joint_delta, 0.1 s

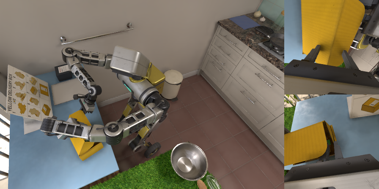R joints 111 33 -109 134 57 -82 111, 418 -97 148, 65 -2 -76, -7 -100 -4, 16. L joints 101 4 -95 50 122 -112 -39, 461 30 197, -46 0 -89, -89 0 46, 72. Torso joints 350. Base. Camera 438 530 1057, -38 -46 -80, -80 61 3

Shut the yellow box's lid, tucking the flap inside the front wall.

R558566498483636558311499 L498499499499499501499499 T499 B500500500
